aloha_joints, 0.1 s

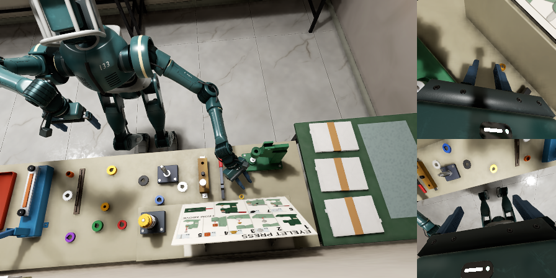R joints 138 3 -107 68 -41 98 -119, 415 25 418, 0 0 -100, 0 -100 0, 110. L joints 30 55 -20 68 -152 54 -139, 574 624 47, 57 46 -69, 63 -78 0, 34. Torso joints 365. Base. Camera 816 489 1159, -40 -2 -92, 6 100 -5
[0.530, 0.953, -0.347, 1.194, -2.655, 0.938, -2.421, 0.31, 2.414, 0.054, -1.860, 1.182, -0.715, 1.714, -2.079, 1.00, 0.365, 0.000, 0.000, 0.000]

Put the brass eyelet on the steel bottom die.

[0.572, 0.934, -0.382, 1.171, -2.587, 0.891, -2.539, 0.31, 2.414, 0.054, -1.860, 1.182, -0.715, 1.714, -2.078, 1.00, 0.365, 0.000, 0.000, 0.000]
